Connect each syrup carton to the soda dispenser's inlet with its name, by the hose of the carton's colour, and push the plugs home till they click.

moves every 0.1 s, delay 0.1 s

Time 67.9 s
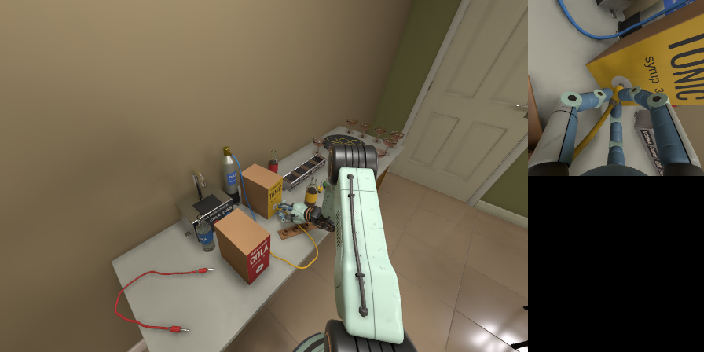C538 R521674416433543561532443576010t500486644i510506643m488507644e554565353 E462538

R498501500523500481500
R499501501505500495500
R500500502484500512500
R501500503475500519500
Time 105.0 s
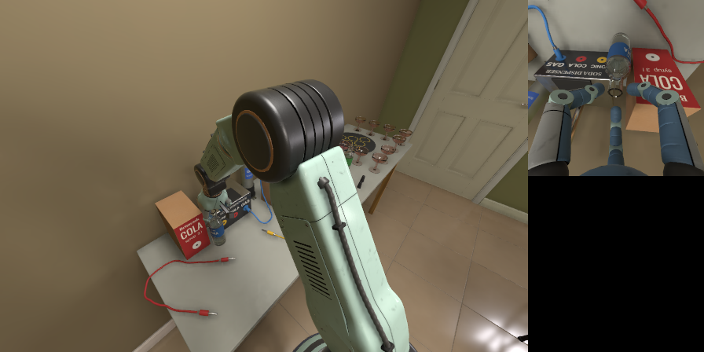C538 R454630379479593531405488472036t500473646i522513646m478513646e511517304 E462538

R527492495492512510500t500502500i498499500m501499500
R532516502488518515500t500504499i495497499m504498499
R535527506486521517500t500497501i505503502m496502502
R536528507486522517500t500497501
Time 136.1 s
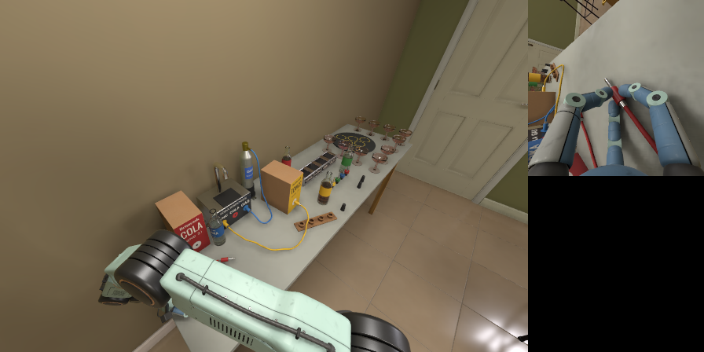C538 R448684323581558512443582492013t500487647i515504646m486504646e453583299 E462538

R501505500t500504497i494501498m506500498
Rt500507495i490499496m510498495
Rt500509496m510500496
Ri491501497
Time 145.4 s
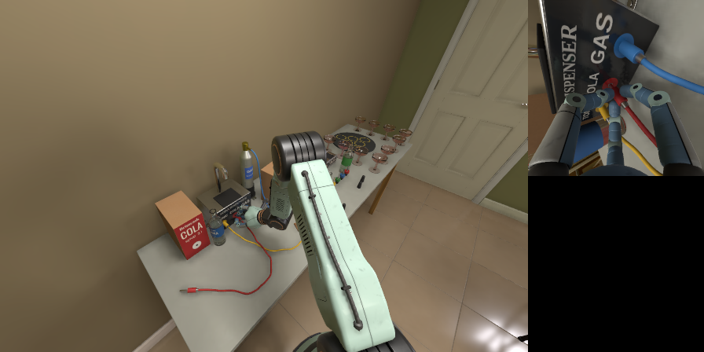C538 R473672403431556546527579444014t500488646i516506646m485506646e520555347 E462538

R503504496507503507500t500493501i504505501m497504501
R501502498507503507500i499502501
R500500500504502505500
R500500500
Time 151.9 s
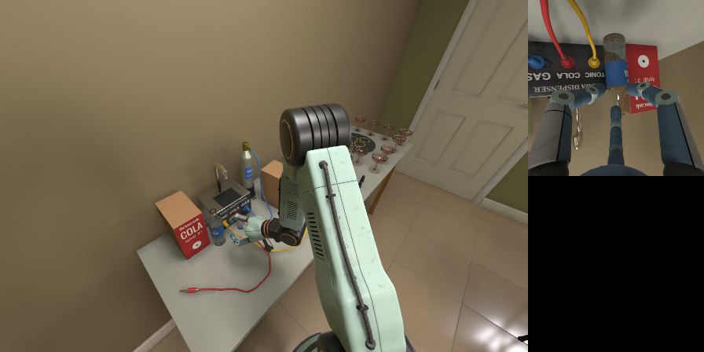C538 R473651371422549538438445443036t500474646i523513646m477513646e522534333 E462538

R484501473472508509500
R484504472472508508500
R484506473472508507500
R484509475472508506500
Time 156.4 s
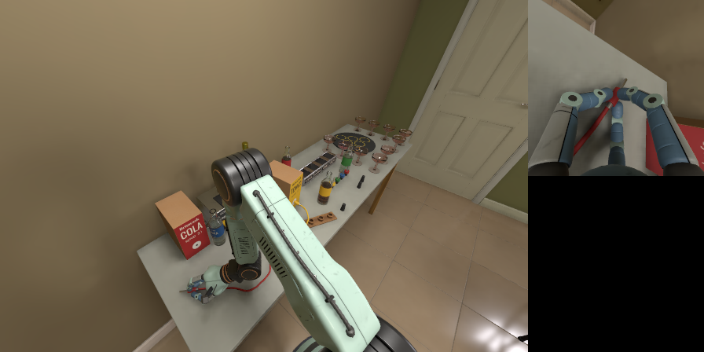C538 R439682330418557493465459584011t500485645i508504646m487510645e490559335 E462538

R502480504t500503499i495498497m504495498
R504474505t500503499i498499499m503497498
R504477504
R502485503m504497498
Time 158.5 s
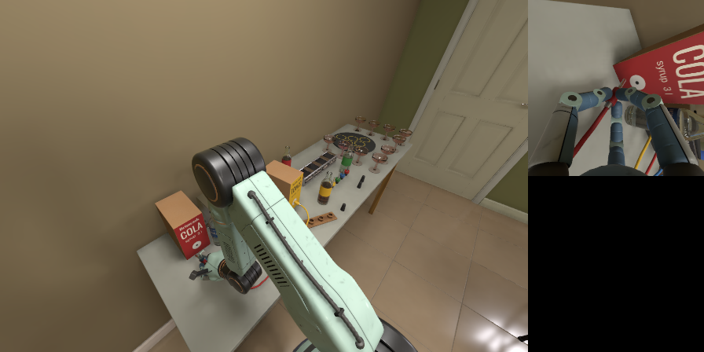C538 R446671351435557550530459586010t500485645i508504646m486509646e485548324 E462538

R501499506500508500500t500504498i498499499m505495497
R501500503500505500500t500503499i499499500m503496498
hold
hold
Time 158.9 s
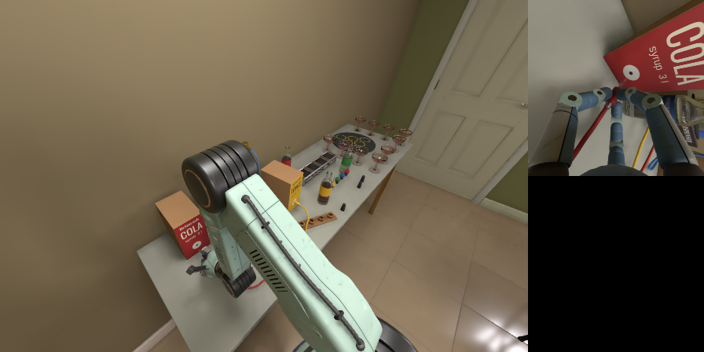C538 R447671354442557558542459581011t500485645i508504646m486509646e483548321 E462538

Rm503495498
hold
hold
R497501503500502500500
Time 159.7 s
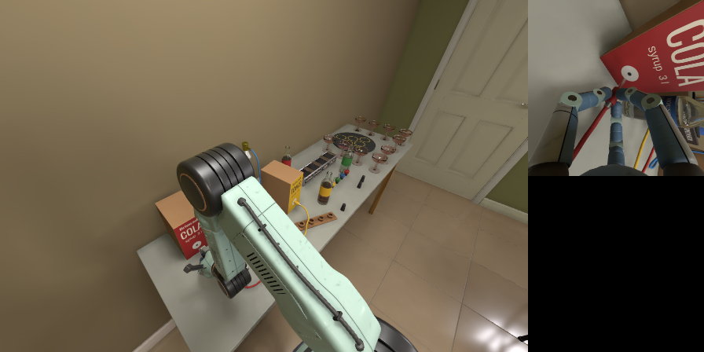C538 R445671357445556562546459579011t500485646i508504646m486509646e480549320 E462538

R493501507
R494500506
R495500506
R496500505
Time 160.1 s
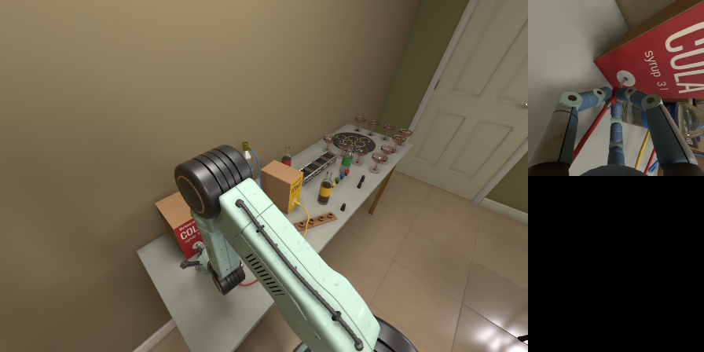C538 R442672359446556562547459578011t500485646i508504646m486509646e480549319 E462538

R497500503
hold
hold
hold
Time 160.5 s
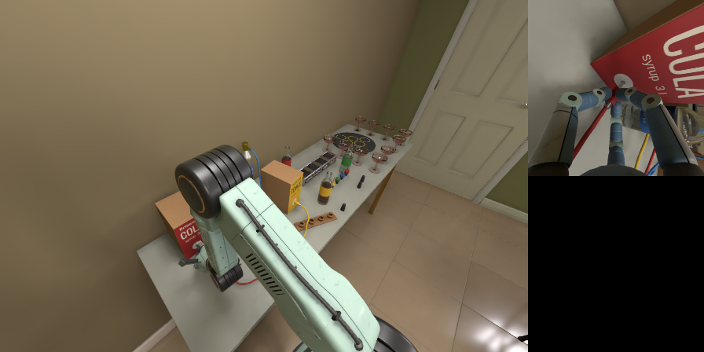C538 R440672361446556562547459578011t500484646i508504646m486509646e480549320 E462538

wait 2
R498500502t499506497i497498498m506494496
R496500504i496498498m507494496
R495500506t499507497
R495501506t499508496i496498497m508493495
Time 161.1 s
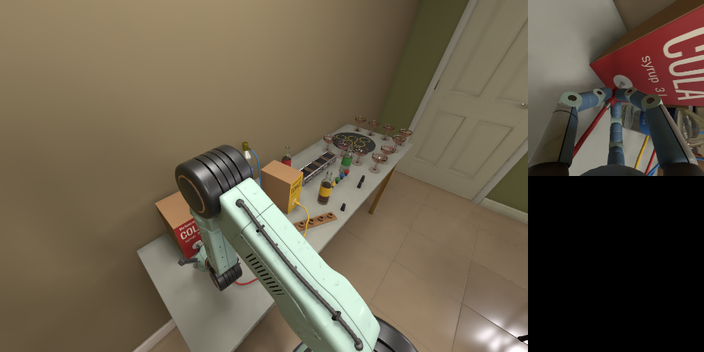C538 R440672362446556562547459578010t500485645i507503646m486508646e480549320 E462538

R496501504t499509496i495497497m510493494
Rt499510495i493496496m511492493
Rt499509495
Rt499509495
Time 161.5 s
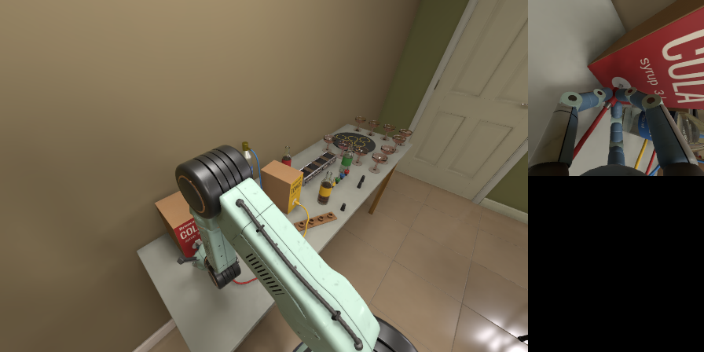C538 R439672363446556563547459578009t500486645i507504645m487509645e480550320 E462538

Rt499509496m510491494
R499501501
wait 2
Rt499507497i495497498m508493496
R500500500t500502499i498499499m503498499
Rt500499500i501501500m499500500
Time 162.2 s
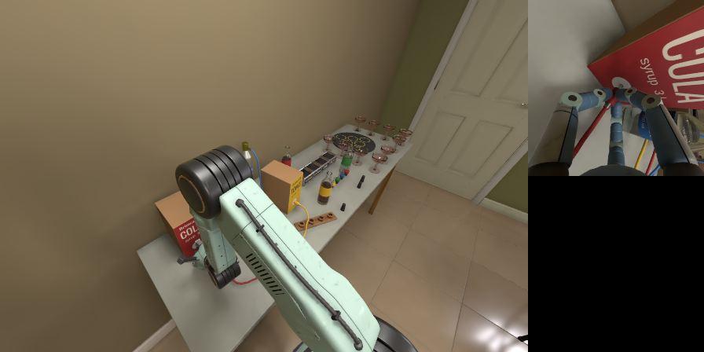C538 R439672363446556563547459578010t500485645i507503646m486509646e480550320 E462538

R500501499500500501500t500497500i503502500m497501500
R502504497503499503500t500495500i505503500m496502500
R504507496506498505500t500496500i504502500
R503506497507498506500t500499500
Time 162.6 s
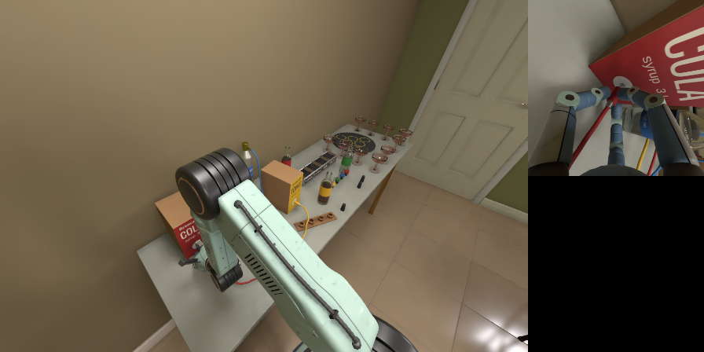C538 R439673362443553564547458577018t500481645i511506646m483511646e479552321 E462538

R502503499506498506500t500501500m501499500
R501501500504498504500
hold
hold
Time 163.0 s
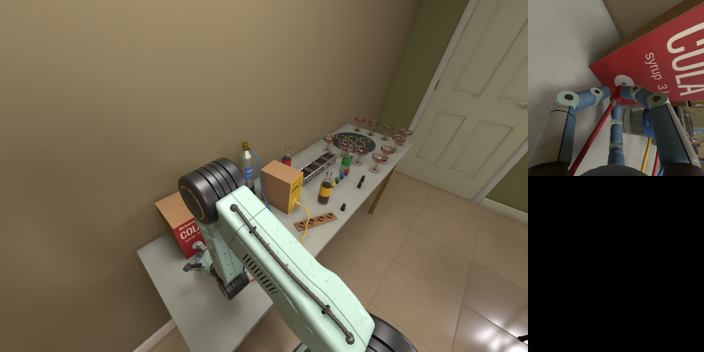C538 R440674362438544566548455575020t500481645i514507646m483510646e478559324 E462538

Ri498498499
hold
Ri497498499
Rt500502502i500501500m503498501
Rt500502501
Rt500503501m503497500
Rt500505500m501499500
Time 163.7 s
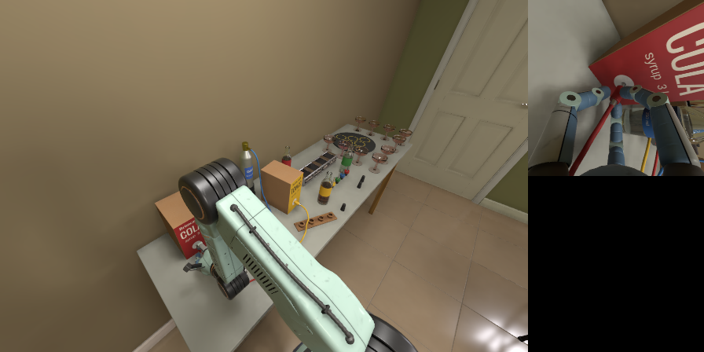C538 R440674362438544566548455575018t500483647i514508646m485509647e478559324 E462538

hold
Rt500505500
Rt500507496i490494495m512492494
Rt500515491i479488487m522486485
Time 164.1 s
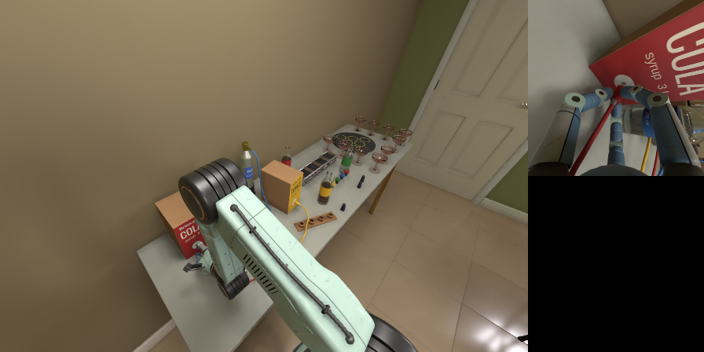C538 R440674362438544565548455575015t500486647i514508646m485509647e478559324 E462538

Rt500521486i472484479m530482477
R499500501t500519488i476487483m526484481
R497501502t500515491i480490487m522486485
R495501504t500517490i477488485m524485483
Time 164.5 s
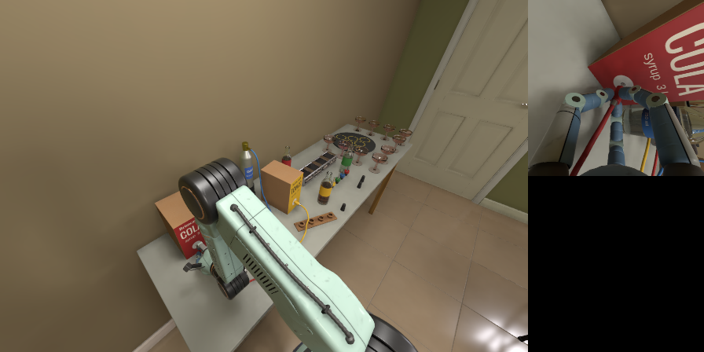C538 R440673362438543566549455575011t500488646i512506645m487508646e477559324 E462538

R494501507t500519488i475487482m527484480
R493500508t500520488m528483479
R492500508
R493501507i474487481
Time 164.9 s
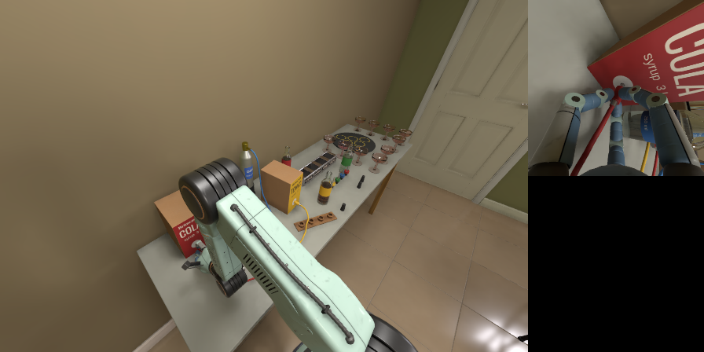C538 R438673364438543566549455575011t500488645i512506645m487508646e478559325 E462538

R495501505
hold
hold
hold
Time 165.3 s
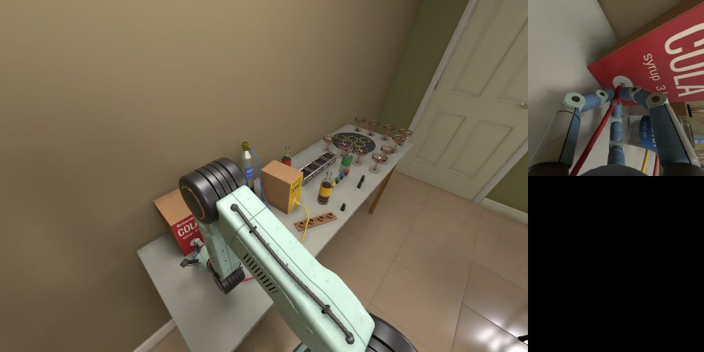C538 R436673366438543566549455575011t500488645i512506645m487508646e478559325 E462538

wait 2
R498501503
R496500504
R494500506
R493501507
R493501507
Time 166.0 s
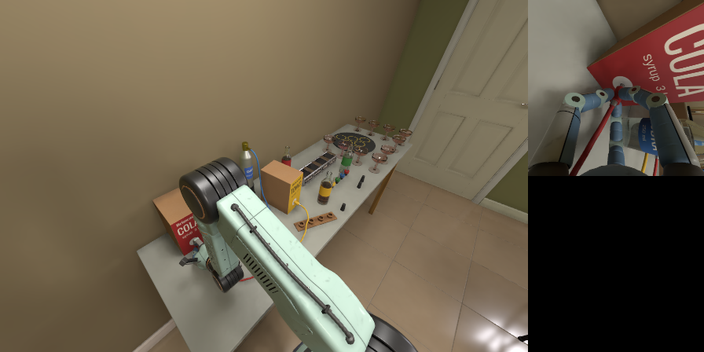C538 R435673367438543566549455575010t500488645i511506645m487508646e478559325 E462538

R492501508
R491501509
R492500508
hold
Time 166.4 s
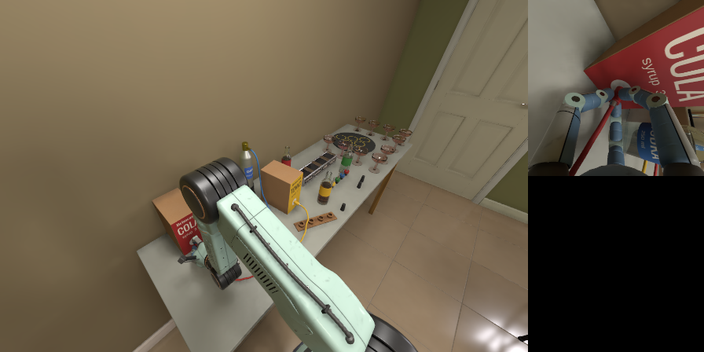C538 R433673369438543566549455575010t500488645i511507645m486507646e478559325 E462538

Ri475487483m529485479
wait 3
R498500501
R500500499
R501500498
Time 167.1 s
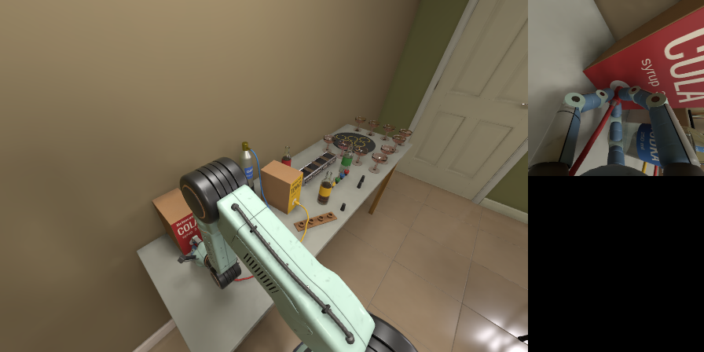C538 R433673369438544566548455575010t500488645i511507645m487508646e478559325 E462538

R502500496
R504500494t499514492i481491488m524488484
R505500492500501499500t499515492i479490487m525487483
R507500490t499517490i477489484m527485480
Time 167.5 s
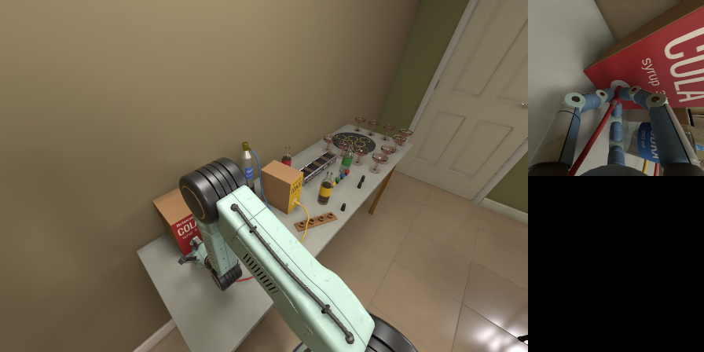C538 R434673367438543566549455575011t500488645i511507645m487508646e478559324 E462538

R508499488499501499500t499520488i474487481m529483477
R509500488t499520488
R509500488500501500500t499520488
R508500489
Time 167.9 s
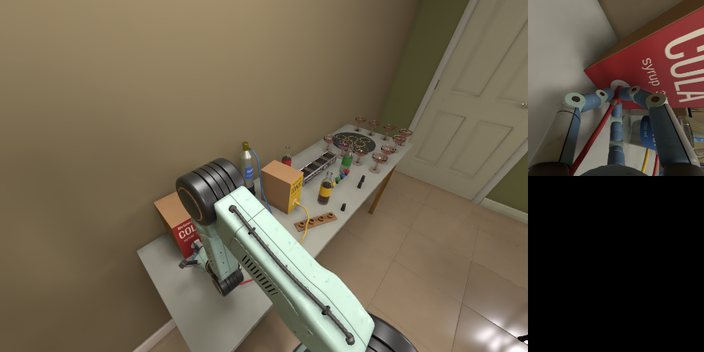C538 R436673364439544566549455575011t500488646i511507645m487508646e477559323 E462538

R506500490499501499500
R504500493
R503500495
hold
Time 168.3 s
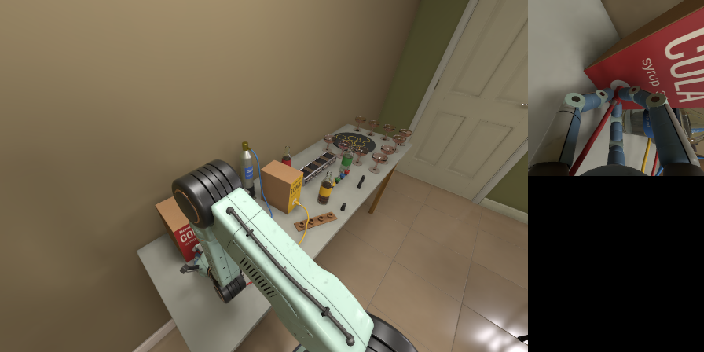C538 R439673360440544567550455574010t500488646i511507645m487508646e476559322 E462538

hold
R501500499
hold
Rt499517490i477489485m527485481
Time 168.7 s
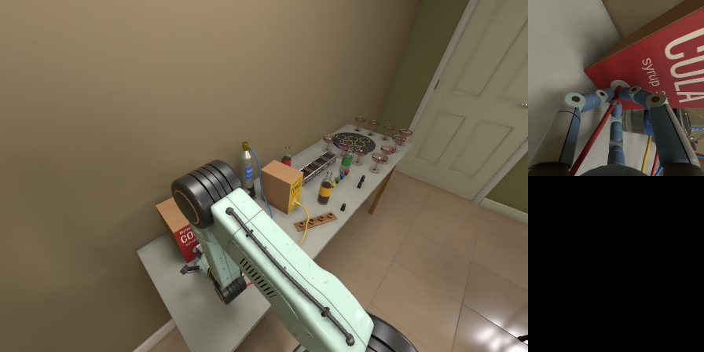C538 R439673360440544567550455574010t500488646i511507645m487508646e475559322 E462538

Rt499513493i482492489m522488485
Rt499513493
R500500500t499513493
Rt499510495i486494493m517490490
Rt500504498i495498498m506497497
Rt500499500i501501500m499501500
Rt500497500i503502500m497502500
Rt500495500i504502500m497502500
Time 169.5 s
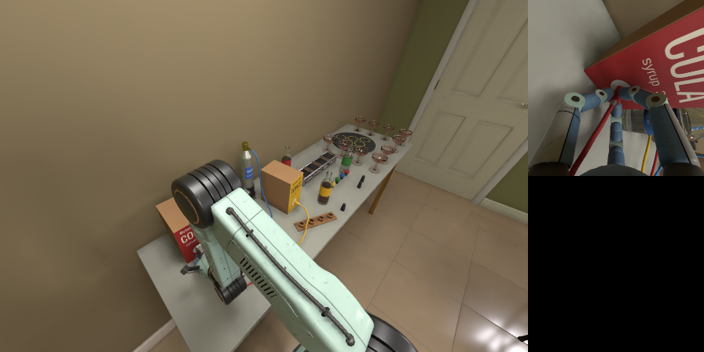C538 R439673360440544567550455574013t500487646i512507646m486509647e476558322 E462538

hold
Rt500497500
Rt500498500i502501500
Ri502501501
Rt500498501
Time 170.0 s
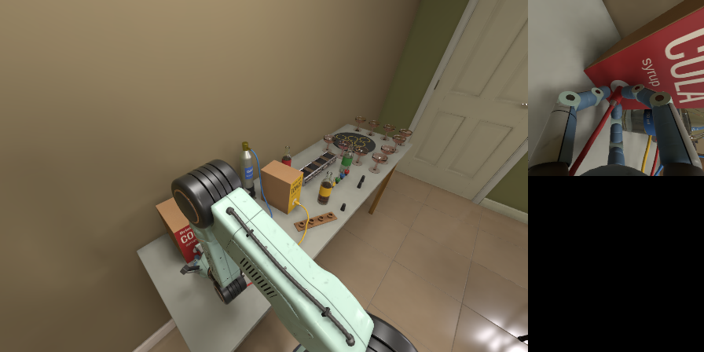C538 R439673360440544567550455574022t500481646i516509646m483511647e476558322 E462538

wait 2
R503495496t500494500i505503500m495502500
R506489492t500495500
R511483487t500493500i507504500m493503500
R514478484500499498500
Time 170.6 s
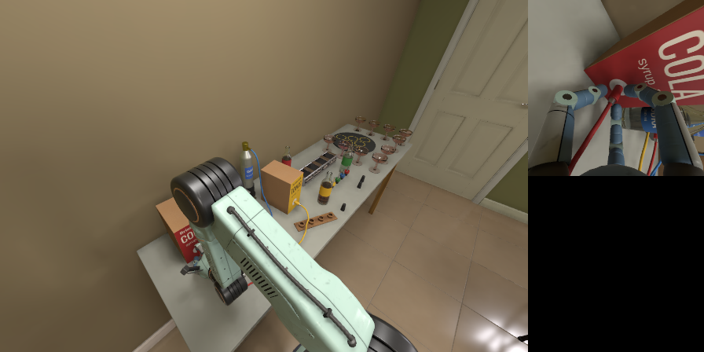C538 R441670357440544567550455574033t500475647i521512647m479512647e477554320 E462538

R511482488501495490500t500494500i506503500m494503500
R506488493502491482500
R503491497502486477500t500494500i505503500m495503500
R503490498502483475500i504503500m496503500
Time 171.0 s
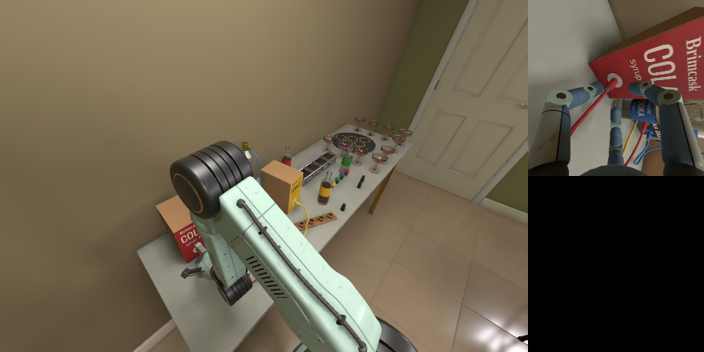C538 R445663352443554562533446577046t500469647i527515647m473515647e484540315 E462538

R503485498503482475500t500494500i505503500m495503500
R503480498503481476500i504503500m496503500
R504473498503478477500t500494500i505503500m495503500
R505469497504477478500i504502500
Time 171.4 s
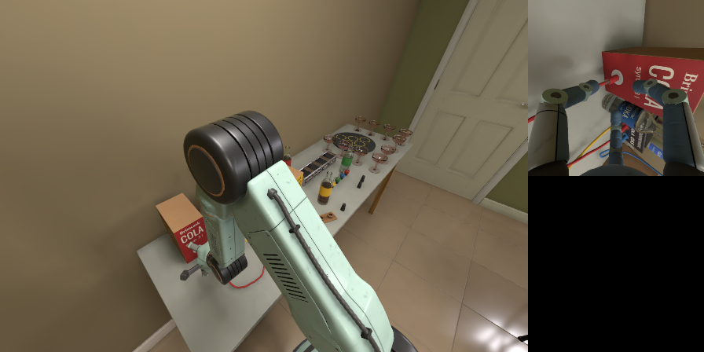C538 R447658351450569552494438578057t500463647i532518647m468518647e493529309 E462538

R505467497504476479500t500495500i505503500m495503500
R503469498503476480500t500496500i504502500m496502500
R501470501503475481500t500494500i505503500m495503500
R497470503503474482500i504503500m496502500
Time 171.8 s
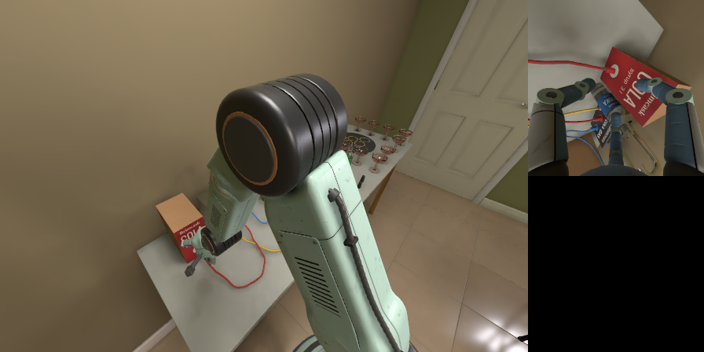C538 R449644350458582539448442563068t500458647i536521647m464521647e507516298 E462538

R494469506503473482500t500494500i505503500m495503500
R490469508502473484500i505503500m495503500
R487471510500472485500t500495500i505503500m494503500
R485475513500472485500t500495500i505503500m495503500
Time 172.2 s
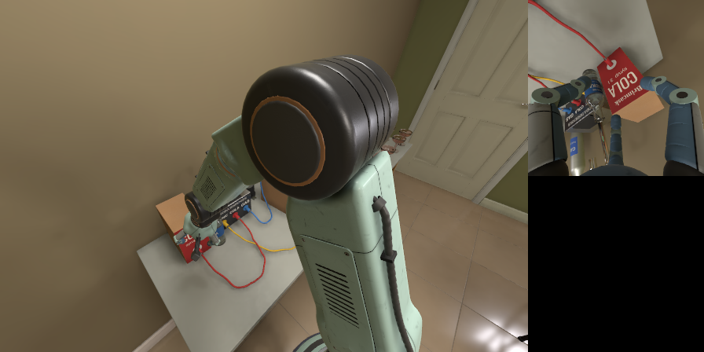C538 R446630352466590528415458532080t500451647i542524647m458524647e513512293 E462538

R481480516499472485500t500494500i505503500m495503500
R479488518498473485500t500495500i505503500m495503500
R475494522497472486500t500495500i505502500m495503500
R472498525496471487500t500494500i505503500m495503500
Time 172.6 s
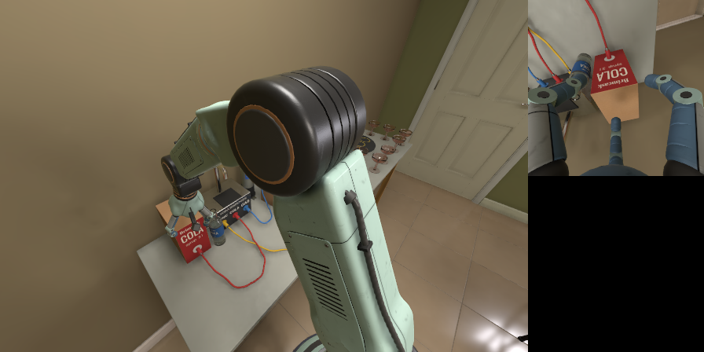C538 R439622358479597515402480493094t500445647i547528647m453527647e507516299 E462538

R470500526496472488500i504502500
R469500526497473489500t500495500i505503500m496503500
R473500524498477492500t500496500m496502500
R478500519498481495500t500496500i504502500m496502500
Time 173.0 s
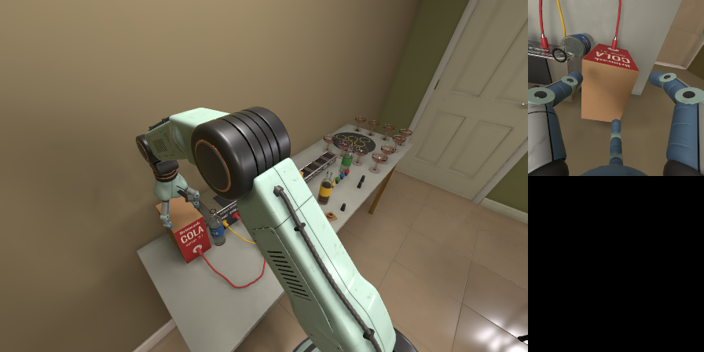C538 R426621369494600503412496452105t500439647i553530647m448530647e492532312 E462538

R485500513499487497500t500495500i504502500m495502500
R491500509500493498500
R496499504500497499500m498501499
hold
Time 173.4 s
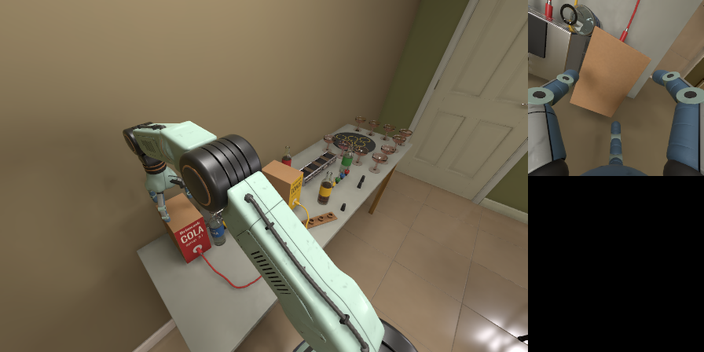C538 R419622375500600500424500435116t500433647i557533647m442533647e484544318 E462538

R500500500
hold
Rm499501500
Rt500493498i507504498m494504499
Rt500479494i519511495m481511495
Rt500468487i531518487m470517488
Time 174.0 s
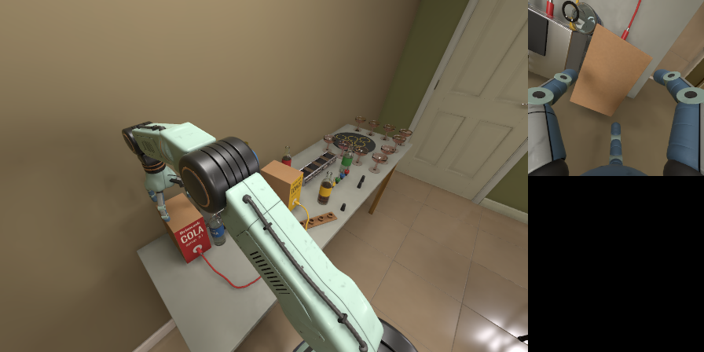C538 R419621375501600500424500435120t500431647i559534647m441534646e483545319 E462538

Rt500468483i530518484m470518484
Rt500478486i521512486m479512486
Rt500489491
hold
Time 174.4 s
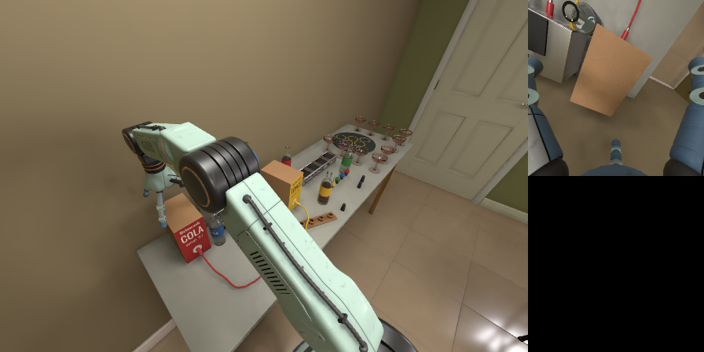C538 R419621375500600500424500435142t500393629i593554631m407554631e483545319 E462538

hold
R499506501500499500500t500505504i495497503m505498503
R497513502
R494522504500498500500t500505504
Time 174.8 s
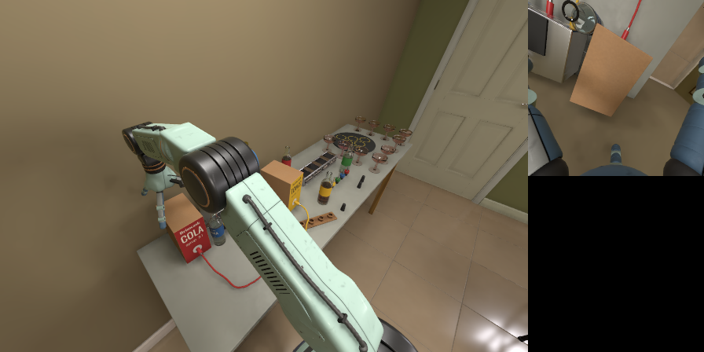C538 R419622376500600500425500434142t500392628i594554630m405554630e483545319 E462538

R493528505t500506505i495497503m504497503
R495530503500499500500t500503502i497498502m502498502
R497526501t500507505i490494507m510494507
R499520500t500509507i491495507m508495506
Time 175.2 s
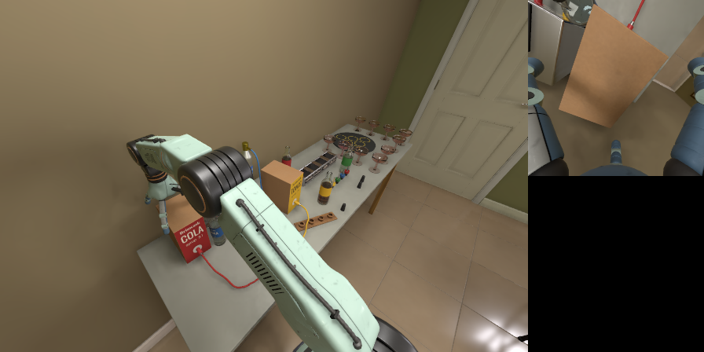C538 R417634377501600500426500433142t500399634i588550634m411551634e480552321 E462538

R500515500t500510508i489494509m509495507
R500508501t500510507i491495507m510494508
R500503501t500508505i497498502m507496505
R500500500t500508504i488493505m513493506
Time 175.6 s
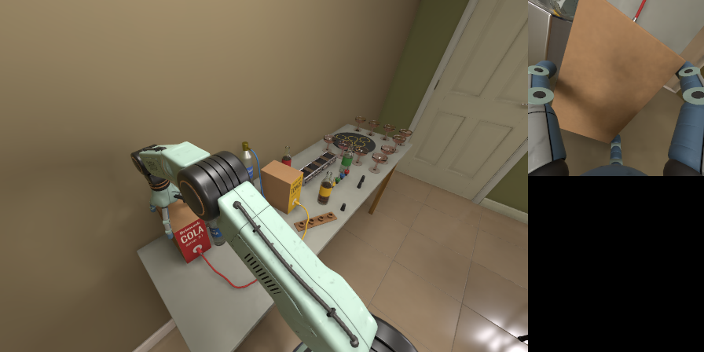C538 R416640377501600500426500433142t500409642i577544643m421546641e479554322 E462538

Rt500518506i475485508m525486508
R500499500t500525506i464480508m535480508
Ri469482506
Rt500529507i468479506m532479506
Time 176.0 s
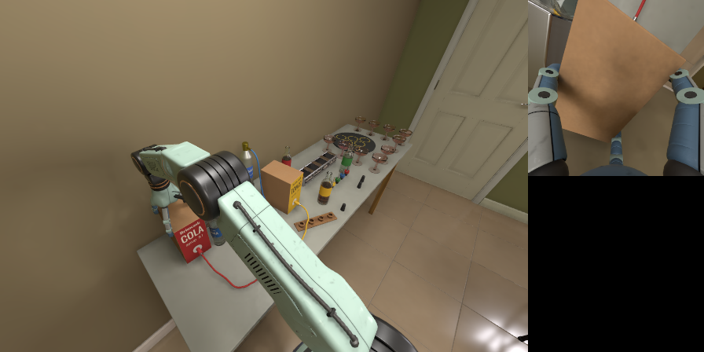C538 R416640377500600500426500433142t500417645i567540647m433540646e479554322 E462538

Rt500530507i471479506m530478506
Rt500529506i472478505
Rt500529507m528478506
hold
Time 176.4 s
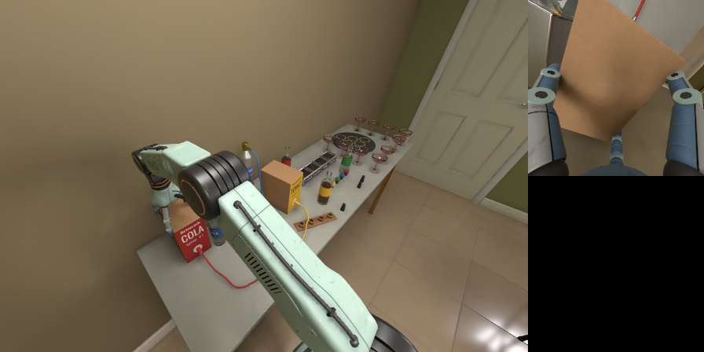C538 R416640377500600499426500433141t500417645i565540648m434540647e479554322 E462538

Rt500530507i473477505m528477505
R500501496
R504501491i474477505m527476505
R509502484
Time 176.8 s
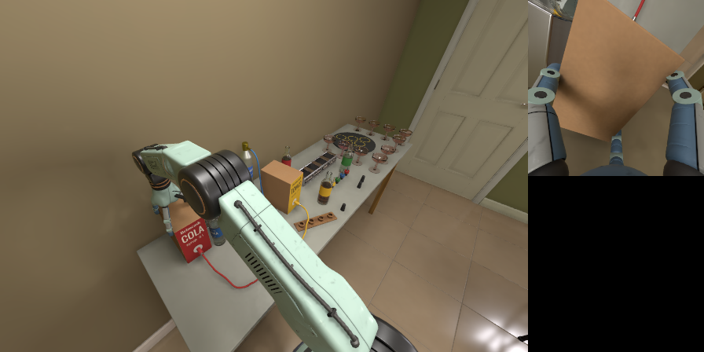C538 R417640377500600499426499433141t500416645i565539648m434540648e480553322 E462538

R514502478501499500500t500531507i476476504m527476505
R519502474
R521502472i478475504m527476505
R521502473
